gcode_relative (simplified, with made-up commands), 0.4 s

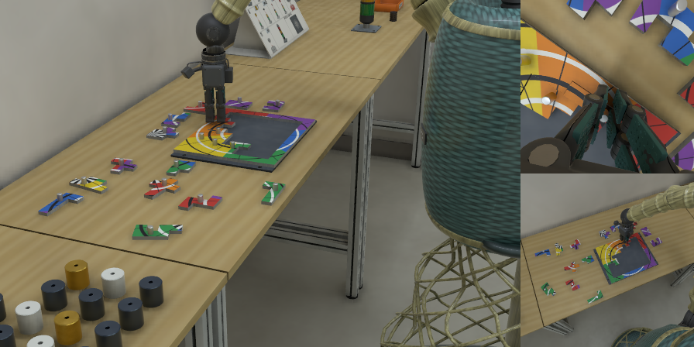R 683 -394 37, 0 0 -100, 0 -100 0, 11. Base. Camera 485 1478 747, 4 -90 -43, -100 -4 -1

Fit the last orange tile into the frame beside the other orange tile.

G91 G1 X0.6 Y0.4 Z-2.5 A0.0 B0.0 C0.0 S25.9
